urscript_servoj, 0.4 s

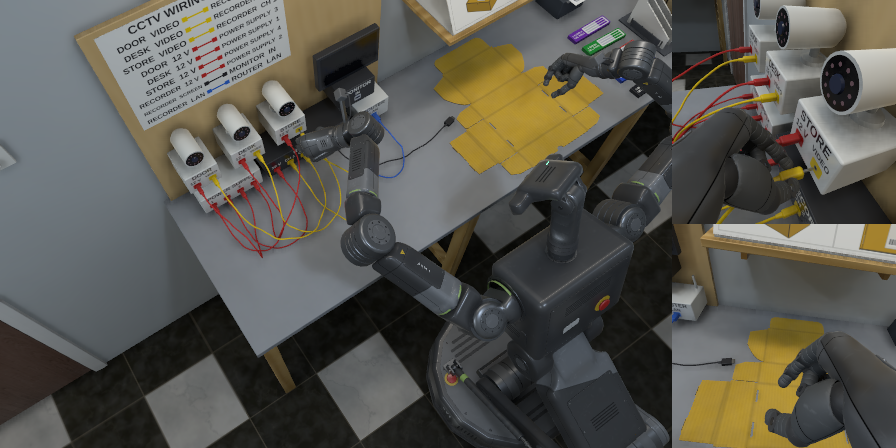R joints 152 76 -85 112 -78 87 -114, 462 -297 1056, 12 46 -88, 97 -25 0, 14, tips 15 26 125, 15 67 125, 6 43 74, -10 40 66, -21 39 60. L joints 141 30 -120 76 -114 81 -35, 751 294 968, 68 -5 -73, -6 -100 0, 1, tips 13 -35 125, 16 -59 126, 7 -44 72, -10 -41 64, -21 -40 58. Torso joints 100. Base. Camera -77 693 2246, 39 -23 -89, -55 -83 -3
servoj([2.6550, 1.3192, -1.4837, 1.9563, -1.3597, 1.5264, -1.9953]) # right
rq_move(219) # right
set_thumb([0.015, 0.026, 0.125]) # right
set_index([0.015, 0.067, 0.125]) # right
set_middle([0.006, 0.043, 0.074]) # right
set_ring([-0.010, 0.040, 0.066]) # right
set_little([-0.021, 0.039, 0.060]) # right
servoj([2.4672, 0.5184, -2.0968, 1.3204, -1.9851, 1.4115, -0.6073]) # left
rq_move(251) # left
set_thumb([0.013, -0.035, 0.125]) # left
set_index([0.016, -0.059, 0.126]) # left
set_middle([0.007, -0.044, 0.072]) # left
set_ring([-0.010, -0.041, 0.064]) # left
set_little([-0.021, -0.040, 0.058]) # left
set_torso([0.100])
set_base([0.000, 0.000, 0.0000])

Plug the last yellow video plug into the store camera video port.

set_thumb([0.014, 0.026, 0.124]) # right
servoj([2.4563, 0.5044, -2.0940, 1.2890, -1.9836, 1.4030, -0.6195]) # left
rq_move(255) # left
set_thumb([0.014, -0.039, 0.123]) # left
set_index([0.016, -0.055, 0.124]) # left
set_middle([0.007, -0.044, 0.069]) # left
set_ring([-0.010, -0.041, 0.062]) # left
set_little([-0.021, -0.040, 0.056]) # left
set_base([0.000, 0.000, -0.0004])
